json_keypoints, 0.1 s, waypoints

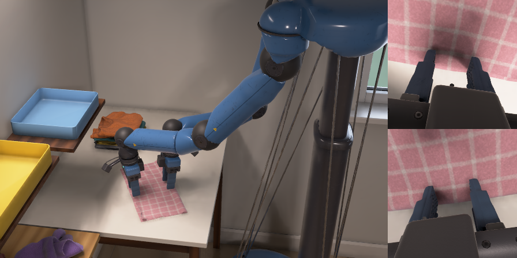R 445 -7 21, 8 5 -100, 47 -88 0, 44. L 561 54 21, -7 -4 -100, -46 89 0, 44. Base. Camera 118 1610 1232, 12 -85 -51, -99 -14 0
{"right": {"points": [434.9, -12.6, 140.0, 429.8, 21.6, 20.6, 459.9, -35.4, 20.4]}, "left": {"points": [569.6, 59.2, 140.8, 545.8, 82.8, 21.2, 575.5, 26.2, 21.2]}, "base": [0.0, 0.0, 0.000]}

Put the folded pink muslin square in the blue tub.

{"right": {"points": [433.9, -13.1, 139.8, 429.6, 21.6, 20.5, 460.1, -35.2, 20.4]}, "left": {"points": [569.8, 59.2, 138.4, 546.0, 82.8, 18.9, 575.6, 26.2, 18.9]}, "base": [-0.2, -0.5, -0.001]}
